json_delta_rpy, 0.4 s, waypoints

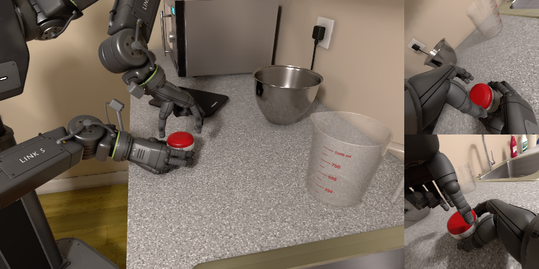R 464 231 937, 12 88 -45, 99 -15 -3, 57, tips 13 3 105, 20 73 106, 5 72 106, -9 34 55, -18 32 50. L 464 238 988, 0 0 -100, -62 -78 0, 68, tips 13 1 105, 20 -79 106, 5 -79 105, -8 -34 56, -18 -33 50. Camera 801 -186 1299, -47 72 -51, 84 55 0

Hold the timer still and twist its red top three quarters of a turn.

{"right": {"position": {"x": -0.2, "y": 0.0, "z": 0.1}, "rotation": {"roll": 0.0, "pitch": 0.1, "yaw": 0.0}, "grip": 0.50, "thumb": {"thumb_x": 2.9, "thumb_y": 40.3, "thumb_z": -8.3}, "index": {"index_x": -1.2, "index_y": -17.1, "index_z": -1.6}, "middle": {"middle_x": 0.0, "middle_y": -17.1, "middle_z": -4.6}, "ring": {"ring_x": 0.0, "ring_y": 0.5, "ring_z": -2.5}, "little": {"little_x": 1.0, "little_y": 0.4, "little_z": -3.0}}, "left": {"position": {"x": -0.1, "y": 0.1, "z": -5.3}, "grip": 0.85, "thumb": {"thumb_x": 0.2, "thumb_y": 0.0, "thumb_z": 0.0}, "index": {"index_x": 0.1, "index_y": -0.2, "index_z": 0.0}, "middle": {"middle_x": 0.0, "middle_y": 0.6, "middle_z": 0.0}, "ring": {"ring_x": -0.1, "ring_y": -0.2, "ring_z": -0.3}, "little": {"little_x": 0.3, "little_y": 0.4, "little_z": 0.6}}}
